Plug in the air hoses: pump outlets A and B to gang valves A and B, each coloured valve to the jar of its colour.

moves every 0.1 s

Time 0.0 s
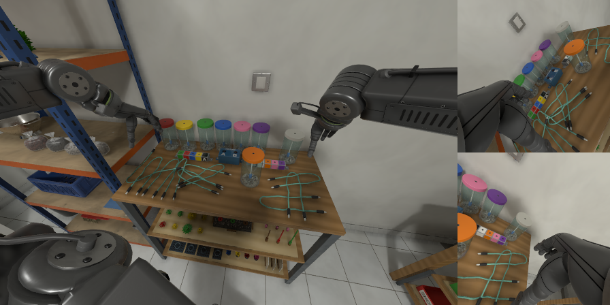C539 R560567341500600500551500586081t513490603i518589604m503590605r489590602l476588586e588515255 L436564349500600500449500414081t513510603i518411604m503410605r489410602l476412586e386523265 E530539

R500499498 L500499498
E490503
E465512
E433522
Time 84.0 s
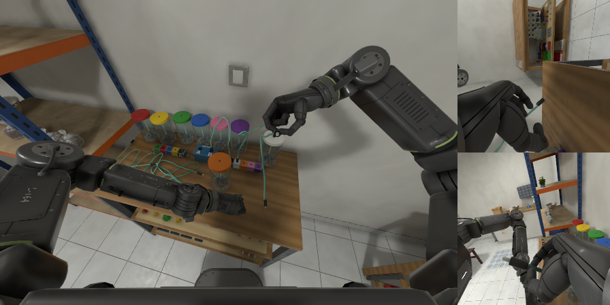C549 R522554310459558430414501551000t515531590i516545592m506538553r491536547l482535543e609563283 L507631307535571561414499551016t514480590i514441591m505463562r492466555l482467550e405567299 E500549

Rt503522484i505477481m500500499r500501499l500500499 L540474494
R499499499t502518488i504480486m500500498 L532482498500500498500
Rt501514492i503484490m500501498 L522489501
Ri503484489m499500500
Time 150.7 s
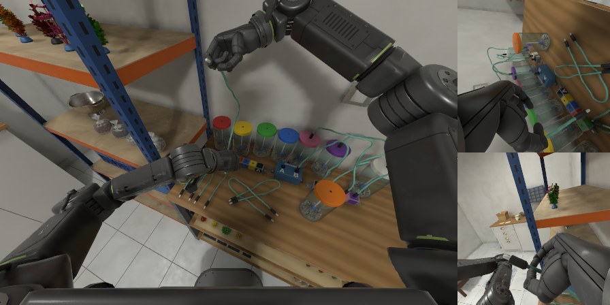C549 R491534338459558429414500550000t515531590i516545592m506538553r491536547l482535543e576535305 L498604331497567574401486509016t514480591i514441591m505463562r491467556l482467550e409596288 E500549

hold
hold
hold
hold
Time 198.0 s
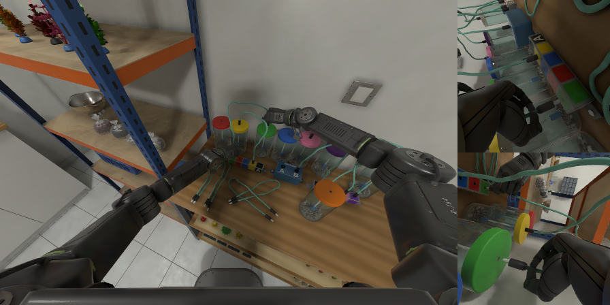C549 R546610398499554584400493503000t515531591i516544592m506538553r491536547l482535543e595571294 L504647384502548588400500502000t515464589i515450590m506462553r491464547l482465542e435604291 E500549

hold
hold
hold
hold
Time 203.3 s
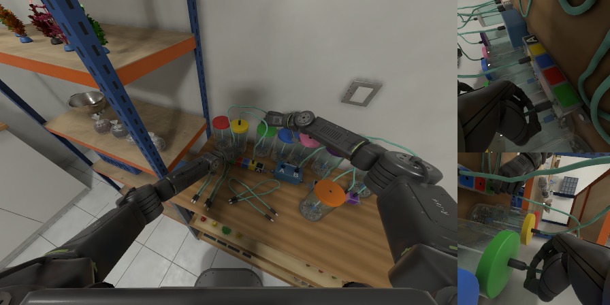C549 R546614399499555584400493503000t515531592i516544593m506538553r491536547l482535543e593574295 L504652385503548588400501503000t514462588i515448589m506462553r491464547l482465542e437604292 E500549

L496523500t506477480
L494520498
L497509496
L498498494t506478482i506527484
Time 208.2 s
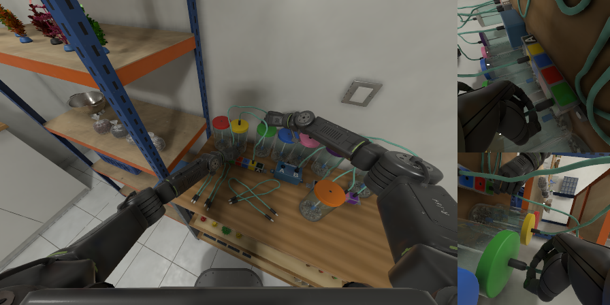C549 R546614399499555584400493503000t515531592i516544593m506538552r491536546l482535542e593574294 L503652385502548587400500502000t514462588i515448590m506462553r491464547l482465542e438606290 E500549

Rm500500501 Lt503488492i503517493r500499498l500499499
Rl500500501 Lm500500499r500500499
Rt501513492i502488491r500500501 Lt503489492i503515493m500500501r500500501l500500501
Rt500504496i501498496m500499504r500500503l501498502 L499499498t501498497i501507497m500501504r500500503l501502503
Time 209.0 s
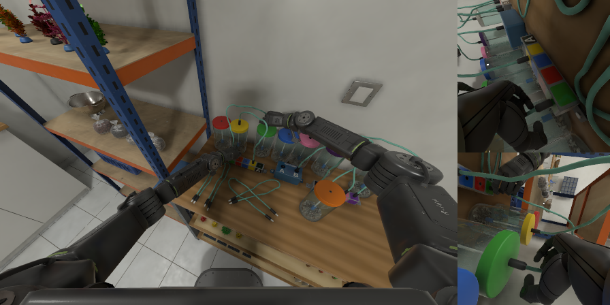C549 R546614399499555584400493503015t514520591i514559591m506536562r491534553l482533549e593574294 L503652385502548587400500502015t514480592i514441592m506463561r491467555l482467548e438606290 E500549

Rt500498499i500502500r500500504 Lt500503499i500499500l500500501
R499500498l500500501 Ll500500501
Rl500500501 Li500501500m499500501
R499500499r500499500
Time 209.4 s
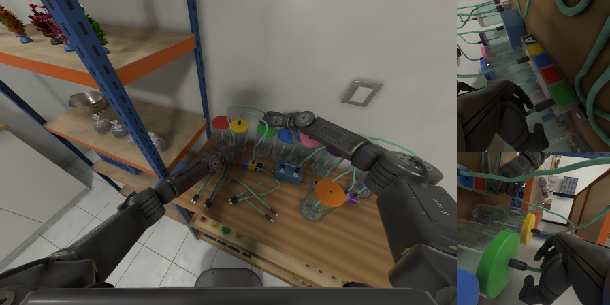C549 R546614399499555584400493503016t514519590i514559591m506536562r492534556l482533550e593574294 L503652385502548588400500502016t514481590i514441591m505463562r491467555l482467549e438606290 E500549

Rr500500499
R499499498 L499498497m500500501
R499499495 L500498495
R499499491 L500497490
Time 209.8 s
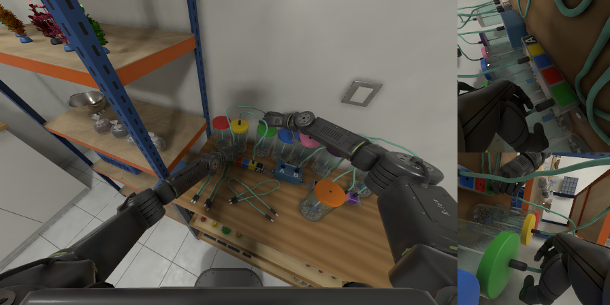C549 R546615399499555584400493503016t514520590i514559591m506536562r492534555l482533550e593574294 L503652384502548587400500503016t514481590i514441592m505464563r491467555l482467549e438606289 E500549

R499498484 L500496483
R499498474 L499496473
R502497466 L499496466m500500499
R507498461 L498497460
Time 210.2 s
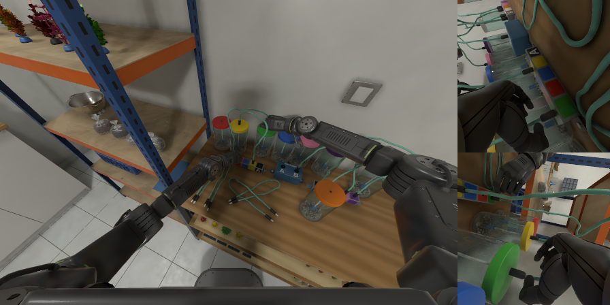C549 R546614390499555584400493503016t514519590i514559591m506536562r492534555l482533550e599572290 L503651375502549587400500503016t514481590i514441592m505463563r491467555l482467549e436614281 E500549

R511499463 L498498461
R512499469 L498499466
R509500478 L498500476
R504499488
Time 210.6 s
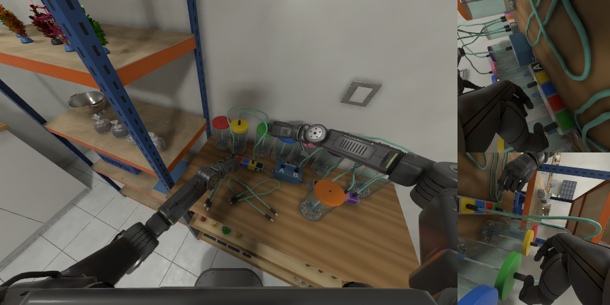C549 R550614381499555584400493503016t514519590i514559591m506536562r492534555l482533550e607569283 L502651365502548587400500502016t514481590i514441592m505463562r491467555l482467549e433620271 E500549

L499500495
R499499498
hold
hold
hold
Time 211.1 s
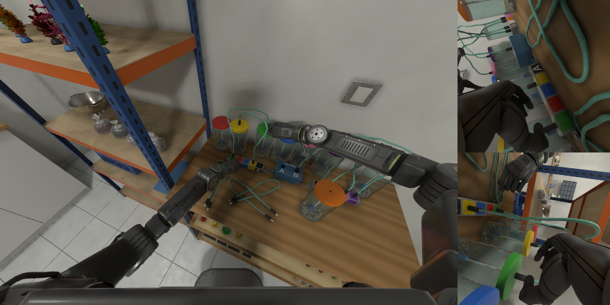C549 R550614380499555584400493503016t514519590i514559591m506536562r492534555l482533550e608568282 L503651365502548587400500502016t514481590i514441592m505463562r491467555l482467549e433621269 E500549

R499499497 L500499497
R502499487e506493495 L501499490497498499500
R504499473 L503499483492497497500
R507499455 L506499476487495495500
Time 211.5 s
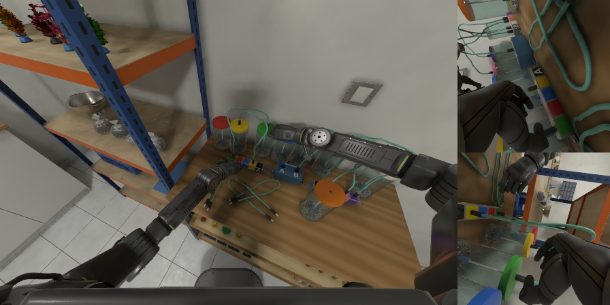C549 R552614375499555584400493503016t514519590i514559591m506536562r492534555l482533550e611566279 L503651361501553585400502500016t514481590i514441592m505464562r491467555l482467549e435622266 E500549

R508498441 L509499474483494494500e512507486
R505499433 L512499474481493493500e512505491
R501499431499499501500 L513500476481492493500e510502496
R495500431497497501500 L515501478480492493500e509500500
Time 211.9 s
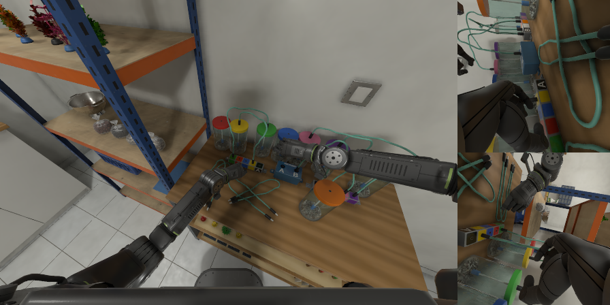C549 R553614354498555584400493503016t514519590i514559591m506536562r492534555l482533550e618555269 L507652353500570571401509490016t514481590i514441592m505464562r491467555l482467549e438625263 E500549

R489501432495494502500 L516502479480492493500e508499503
R482503433493492503500 L518501479480493493500e508498506
R475506436492490504500 L518502479480493493500e507498507
R468509440492488504500 L518502480480493493500e507497508
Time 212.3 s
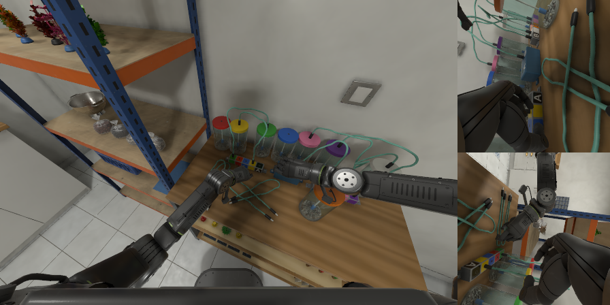C549 R547616331489560579401489494016t514519590i514559591m506536562r492534555l482533550e623552258 L514653345500585552403513479016t514481590i514441592m505464562r491467555l482467549e441624264 E500549

R462514445492487505500 L518502481480492492500e506497509
R459520449491486504500 L519502481480492492500e506496509
R458525452491485504500 L519502480480492492500e506496509
R459531455493484503500 L519502480480493493500e506496509
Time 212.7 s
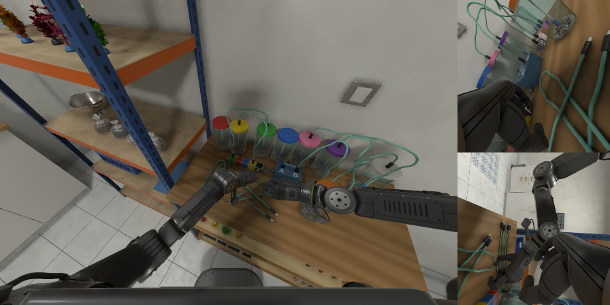C549 R534624314474567570404483480016t514519590i514559591m506536562r492534555l482533550e623557259 L521655338504595531407515466016t514481590i514441592m505464562r491467555l482467549e443623266 E500549

R461535456495484502500 L519503480480493493500e506496509
R465538455497485500500 L519503480480493493500e506496509
R468538452499486497500 L518502480480492492500e510498504
R472537448502487494500e479514538 L518502480480492492500e513500500
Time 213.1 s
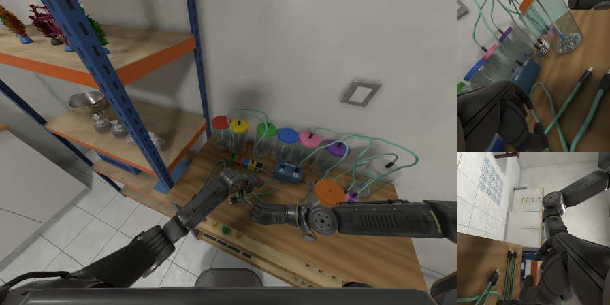C549 R521637299463569562408483464016t514519590i514559591m506536562r492534555l482533550e619566266 L527656330511599508412513455016t514481590i514441592m505464562r491467555l482467549e445622269 E500549

R476533446504488491500e476514537 L518503480480492492500e512500500
R481525447505490489500e477514532 L518503481480492492500e509498503
R484517450505491489500e478514527 L518504481481492492500
R488508458504493491500e480511522 L517504482481492492500
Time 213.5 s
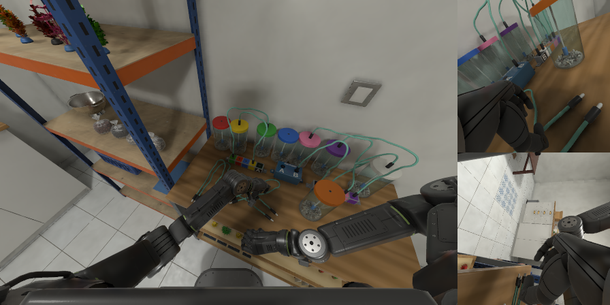C549 R515645281463569562412495453016t514519590i514559591m506536562r492534555l482533550e611571277 L534657323520597486418509444016t514481590i514441592m505464562r491467555l482467549e449622269 E500549

R490503467503496493500e483510517 L515506483481493493500e509500500
R493500480 L513506486482493493500e505498504
R496499490 L509507490484494494500e503498505
L505507493487495495500e502498503
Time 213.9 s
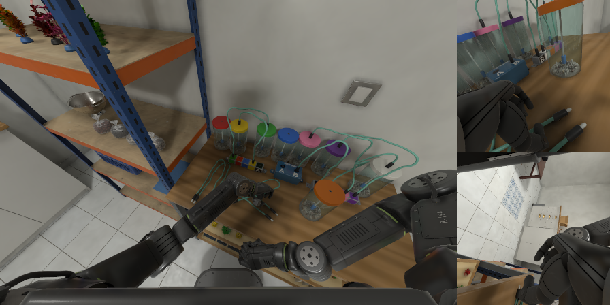C549 R513645275465570562413500451016t514519590i514559591m506536562r492534555l482533550e607574282 L539659318529590469423502436016t514481590i514441592m505464562r491467555l482467549e451622269 E500549

L503507496491496496500e501498503
Le500498503
L499503499498499499500
L499500499
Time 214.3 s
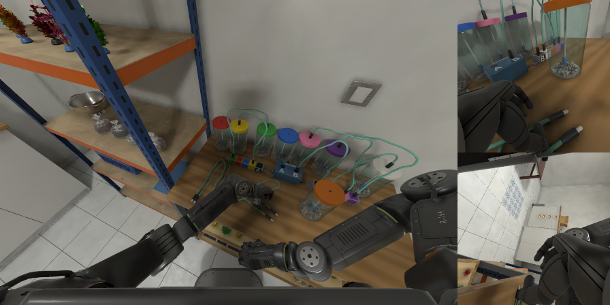C549 R513645275465570562413500451016t514519590i514559591m506536562r492534555l482533550e607574282 L540661318532587464425500434016t514481590i514441592m505464562r491467555l482467549e451621270 E500549

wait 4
R499501500 L499500500
hold
hold
hold
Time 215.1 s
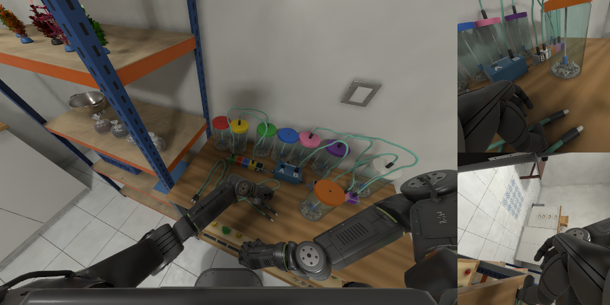C549 R513646275465570562413500451016t514519590i514559591m506536562r492534555l482533550e607574282 L540661318532587464425500434016t514481590i514441592m505464562r491467555l482467549e451621270 E500549

L504509493503498503500t500497500i500503500
L507518488506496505500t500495500i500505500e504504492
L507523488506496505500e501502496
L503520493t500497500i501505500e499500501
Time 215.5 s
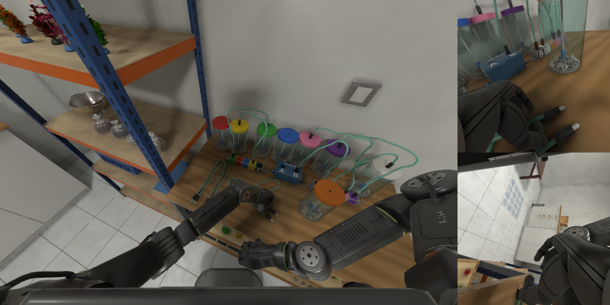C549 R513646275465570562413500451016t514519590i514559591m506536562r492534555l482533550e606574282 L542666315529590469427500432010t514477590i514445592m505464562r491467555l482467549e452622268 E500549

L500513497t500498500i501505500
Lt500498500i501505500
Lt500497500i500505500
L499502499t499496500i500505500
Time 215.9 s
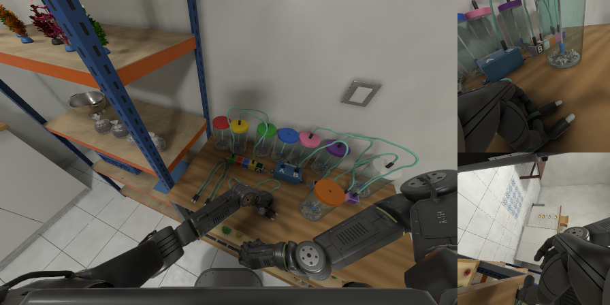C549 R513646275465570562413500451016t514519590i514559591m506536562r492534555l482533550e607574282 L542669315529591470428500431006t515476591i515451592m505464562r491467555l482467549e452622269 E500549

Lt499496500i500505500
Lt500496500i501505500
Lt500495500i501505499
Li501505499
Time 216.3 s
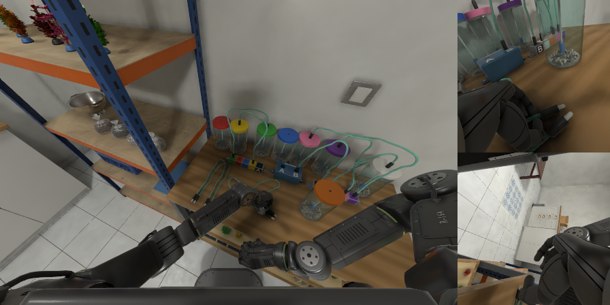C549 R513646275465570562413500451016t514519590i514559591m506536562r492534555l482533550e607574282 L542669315529591470428500431001t515474591i516456592m505464562r491467555l482467549e452622269 E500549

Lt499497499i500505498
Lt500493497i501506496
Lt501481489i504516487m500500498r500499498l500500499
Lt503472480i506522477m500500497r500500497l501500498
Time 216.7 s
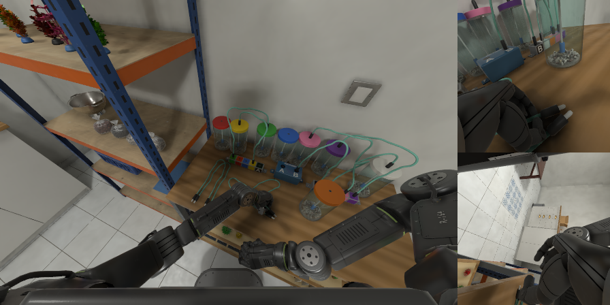C549 R513646275465570562413500451016t514519590i514559591m506536562r492534555l482533550e607574282 L542669315528591470428500431000t516473590i516458591m505464561r491466555l482467549e452622269 E500549

Lt504470477i507524474
Lt504471478i507524475m500500497r500500498l501500498
Lr500500498l500500498
Lm500500497r500500498
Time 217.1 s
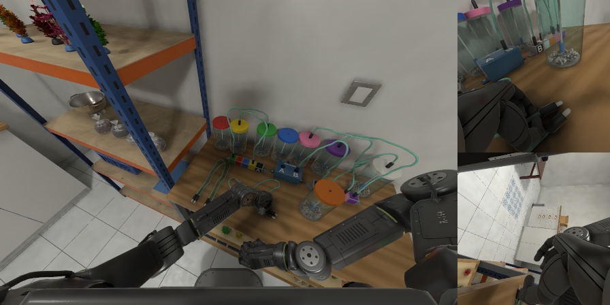C549 R513646275465570562413500451016t514519590i514559591m506536562r492534555l482533550e607574282 L542669315529591470428500431000t516471590i516458591m505464558r492466552l482467547e452622269 E500549

L499495501r500500498l500500498
L496481503m500500497r500500498
L493465506r500499498l500499498
L490449508t503474481i506524477m500500498r500499498
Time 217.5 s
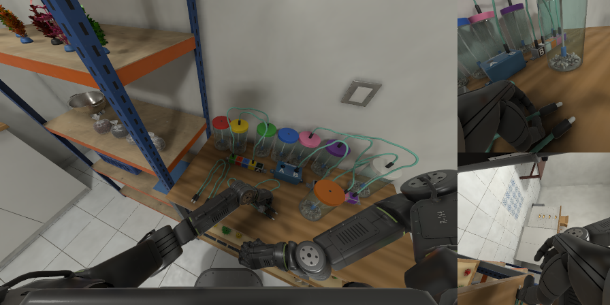C549 R513646275465570562413500451016t514519590i514559591m506536562r492534555l482533550e606574282 L541664316529591470428500431000t516470590i516457591m505464554r492466549l482466544e450622269 E500549

L489440510t503476483i506522480m500499498l500499498
L489435511500501501500t503474481i506524477r500499499e486484528
L490434512500502502500t504472478i507525474r500499499l500499499e482473542
L490434512501503503500e479462552
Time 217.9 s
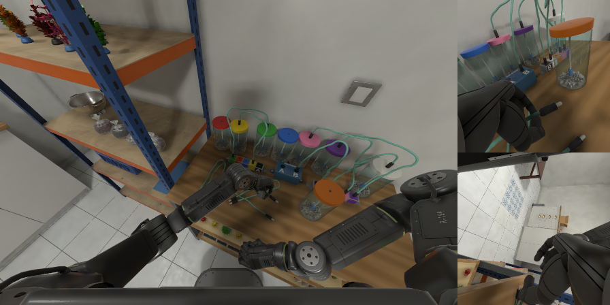C549 R513646275465570562413500451016t514519590i514559591m506536562r492534555l482533550e607574282 L538646320528591471428500431000t516470590i516457591m505463553r492465548l482465543e446617278 E500549

L490434512501504504500r500499499e479452556
L491434512501505506500e482443556
L491434512501506507500e487434554
L492434512502507509500e491426550
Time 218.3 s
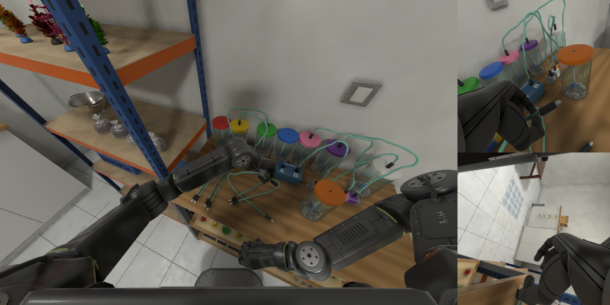C549 R513646275465570562413500451016t514519590i514559591m506536562r492534555l482533550e607574282 L535621324521594471424497435000t516470590i516456591m505463553r492464547l481465542e440599296 E500549

L492434513502507510500e496420544
L493434513502508511500e501416536
L493433513502509512500e507411528
L493433512502510513500e512412519
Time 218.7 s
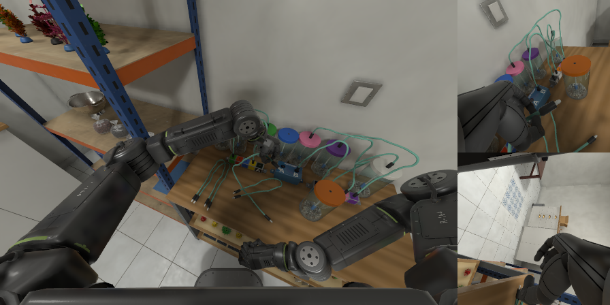C549 R513646275465570562413500451016t514519590i514559591m506536562r492534555l482533550e607574282 L532599329506596473419489442000t516470590i516456591m505463553r492464547l481465542e439571310 E500549

Re499500500 L493433511501510514500e516412510
L493433509500510514500e519415501
R500497503500499501500 L492432507498510513500e522422494
R503492512499497504500 L491432503495508509500e519432489
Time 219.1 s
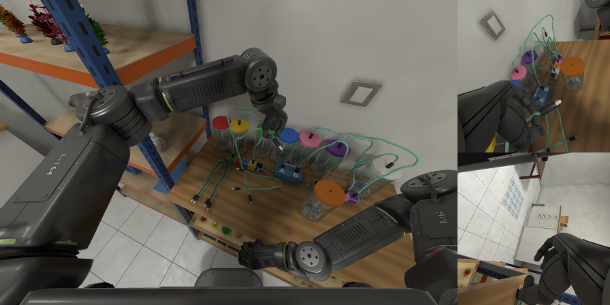C549 R513646275465570562413500451016t514519590i514559591m506536562r492534555l482533550e607574281 L529576333487595473416475452000t516470590i516456591m505463553r492464547l481465542e445542311 E500549

R506485524498496507500 L491435500491505503500e513446487
R509477535498494509500 L490442497488501496500e503460488
R510471542498494510500 L491449496486499491500e496474490
R513467548498494508500 L490456495485497487500e490486495
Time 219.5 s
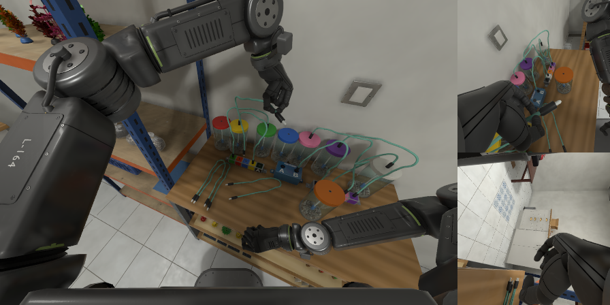C549 R515639286454567558417489446016t514519590i514559591m506536562r492534555l482533550e615569272 L526556333487592462414470459000t516470590i516456591m505463553r492464547l481465542e447526307 E500549

R516464550498496505500 L491461495485495485500e486496498
R516458549 L492467495485494483500
R514453547501500500500 L494472495485494483500
R513450544502502497500 L494475495486494482500
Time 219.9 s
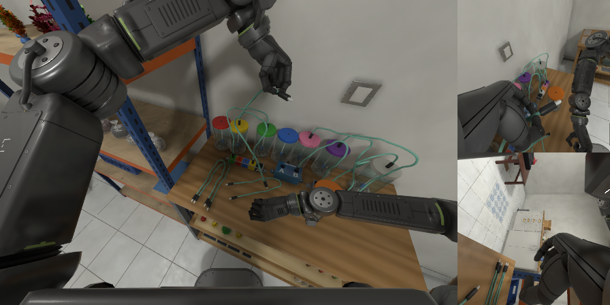C549 R521625303449566555419486443016t514519590i514559591m506536562r492534555l482533550e620567262 L525544331506584446412479458000t516470590i516456591m505463553r492464547l481465542e441526307 E500549

R513450541502505494500 L495478494486494482500
R512453536503506491500 L496481492487494481500
R510459530503507490500 L497484492487494482500
R507469525503506492500 L498488492488495483500
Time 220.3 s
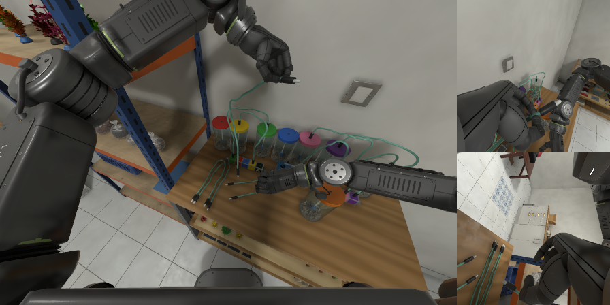C549 R526609316458569559415494447016t514519590i514559591m506536562r492534555l482533550e621558263 L525536329527571435412491454000t516470590i516456591m505463553r492464547l481465542e434532308 E500549

R503478521502504494500e496484510 L499492492490496486500e484516501
R501488514 L499496493493497489500
R500494507501501498500 L499498494495498492500t503476482i506524478
L499498495497499495500t502479486i505521483m500499498r499499499l500499499
